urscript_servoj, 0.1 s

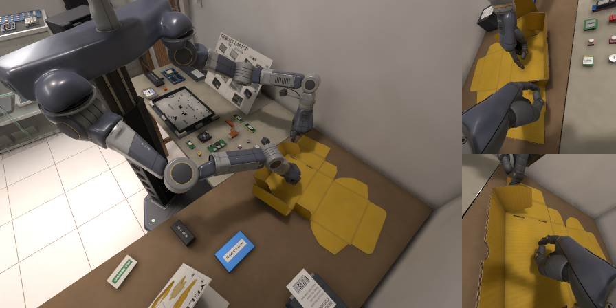R joints -12 65 -76 36 63 -46 2, 585 138 16, -7 -6 -100, 69 72 -9, 0, tips 33 78 94, 29 111 121, 5 40 64, -10 37 59, -22 37 55. L joints 48 60 -57 55 65 -90 -72, 539 368 74, -11 28 -95, -35 89 31, 0, tips 33 -78 94, 29 -110 121, 5 -41 64, -10 -37 59, -22 -38 54. Torso joints 601. Base. Camera 648 -389 805, -32 53 -78, 87 50 -2
servoj([-0.2074, 1.1268, -1.3198, 0.6358, 1.1006, -0.8024, 0.0353]) # right
rq_move(255) # right
set_thumb([0.033, 0.078, 0.094]) # right
set_index([0.029, 0.111, 0.121]) # right
set_middle([0.005, 0.040, 0.064]) # right
set_ring([-0.010, 0.037, 0.059]) # right
set_little([-0.022, 0.037, 0.055]) # right
servoj([0.8317, 1.0461, -0.9908, 0.9648, 1.1337, -1.5738, -1.2485]) # left
rq_move(255) # left
set_thumb([0.033, -0.078, 0.094]) # left
set_index([0.029, -0.110, 0.121]) # left
set_middle([0.005, -0.041, 0.064]) # left
set_ring([-0.010, -0.037, 0.059]) # left
set_little([-0.022, -0.038, 0.054]) # left
set_torso([0.601])
set_base([0.000, 0.000, 0.0000])

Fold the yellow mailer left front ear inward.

servoj([-0.2076, 1.1638, -1.3167, 0.6610, 1.0962, -0.8918, 0.0587]) # right
set_thumb([0.033, 0.077, 0.094]) # right
set_index([0.029, 0.105, 0.123]) # right
set_little([-0.021, 0.037, 0.055]) # right
servoj([0.8763, 1.0157, -0.9979, 1.0626, 1.1219, -1.6033, -1.2092]) # left
set_ring([-0.010, -0.037, 0.058]) # left
set_base([0.000, 0.000, 0.0001])
